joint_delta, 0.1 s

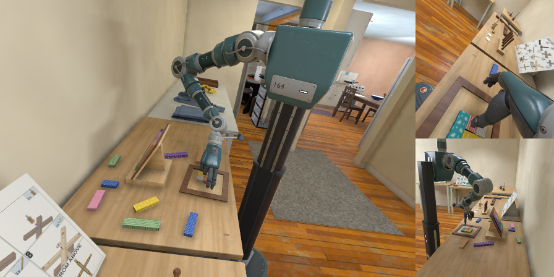R joints -9 69 -73 129 -34 -44 78, 179 -156 74, -1 0 -100, 88 48 -1, 87, tips 15 -4 125, 24 98 126, 6 98 126, -10 41 63, -22 40 57. Torso joints 904. Base. Camera 762 150 577, -76 -47 -44, -58 80 16

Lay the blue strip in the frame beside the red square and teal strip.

R578458511486631492411509t500493499i500507499m500507500r500500501l500500501 B500500500
